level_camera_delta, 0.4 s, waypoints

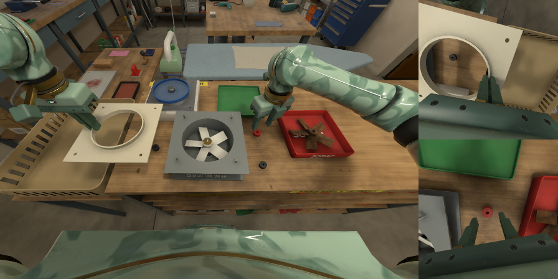R 187 387 318, 0 100 -1, 95 0 30, 46. L -324 304 246, 0 100 1, -100 0 2, 3. Base. Camera 446, 0 84 55, 100 0 0

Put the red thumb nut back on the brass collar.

R497545498500500500500 L500500500500500500497 B500500500
